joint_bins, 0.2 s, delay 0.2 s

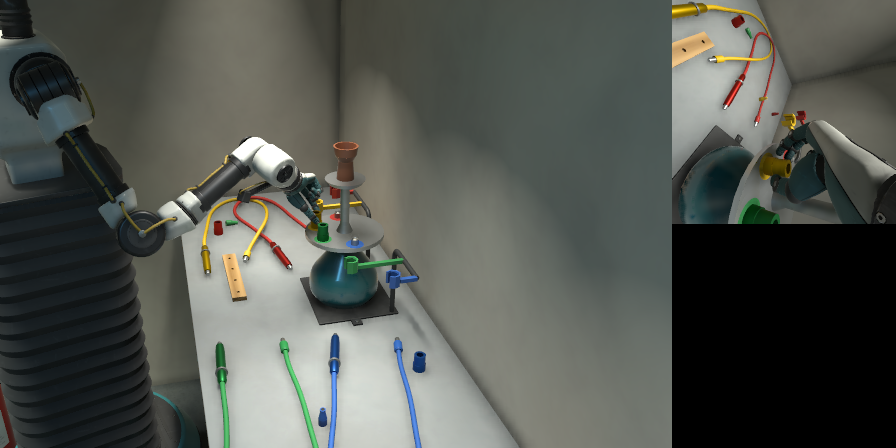R joints 16 27 105 47 -74 -68, 540 -311 221, 50 -22 -84, 40 92 -1, 27, tips 15 25 124, 24 68 125, 6 68 125, -10 41 63, -21 39 57. Torso joints 432. Base. Camera -152 -1603 922, 45 77 -44, 87 -50 1

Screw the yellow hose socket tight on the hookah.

162 124 79 152 77 57 73 128 128 128 128 128 128 128 128 128 128 128 129 128 128 129 128 128 128 128
